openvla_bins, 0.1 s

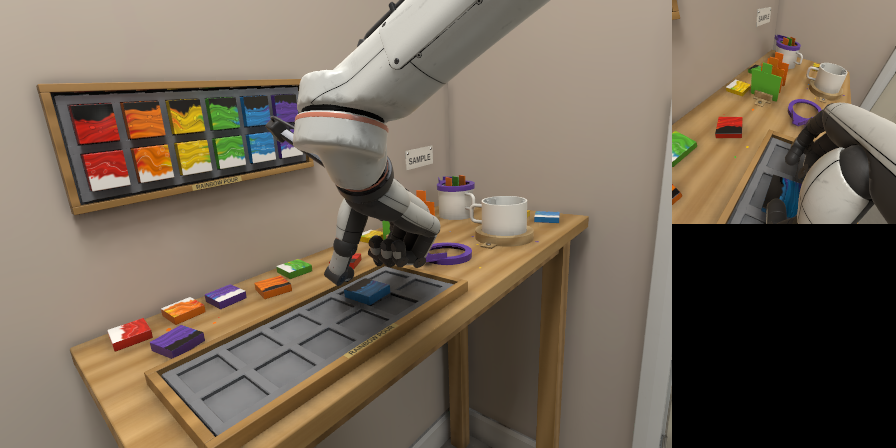R 41 71 607, -18 83 53, 72 -25 65, 31, tips 23 30 159, 22 103 160, 9 62 105, -14 57 94, -31 55 84. Base. Camera 280, -10 -96 -26

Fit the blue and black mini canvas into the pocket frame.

130 128 126 129 127 128 58 128 128 128 128 128 128 128 128 128 128 128 128 128 128 128 128 128 128
